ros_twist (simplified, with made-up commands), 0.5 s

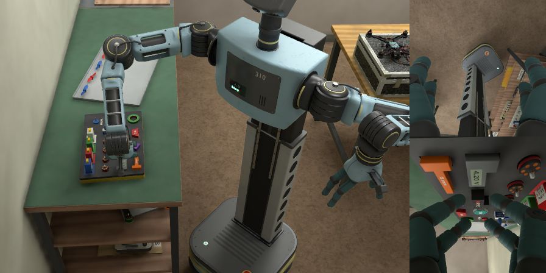R 396 -313 934, -40 -47 -78, 75 -66 2, 29, tips 18 -22 131, 19 23 131, -19 17 129, -19 -17 129. L 235 422 1173, 0 0 -100, 80 -60 0, 112, tips 19 66 131, 19 -66 131, -19 -66 131, -19 66 131. Base. Camera 1034 576 2046, -56 -45 -70, -65 76 3

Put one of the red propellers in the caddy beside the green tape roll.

right_twist: {linear: {x: -0.001, y: -0.001, z: 0.026}, angular: {x: 0.00, y: 0.00, z: 0.00}}
right_gripper: {position: 0.029}
right_thumb: {thumb_x: 0.000, thumb_y: 0.000, thumb_z: 0.000}
right_index: {index_x: 0.000, index_y: 0.000, index_z: 0.000}
right_middle: {middle_x: 0.000, middle_y: 0.005, middle_z: 0.002}
right_ring: {ring_x: 0.000, ring_y: -0.005, ring_z: 0.002}
left_twist: {linear: {x: 0.000, y: 0.000, z: 0.000}, angular: {x: 0.00, y: 0.00, z: 0.00}}
left_gripper: {position: 0.112}
left_thumb: {thumb_x: 0.000, thumb_y: 0.000, thumb_z: 0.000}
left_index: {index_x: 0.000, index_y: 0.000, index_z: 0.000}
left_middle: {middle_x: 0.000, middle_y: 0.000, middle_z: 0.000}
left_ring: {ring_x: 0.000, ring_y: 0.000, ring_z: 0.000}
cmd_vel: {linear: {x: 0.000, y: 0.000}, angular: {z: 0.000}}
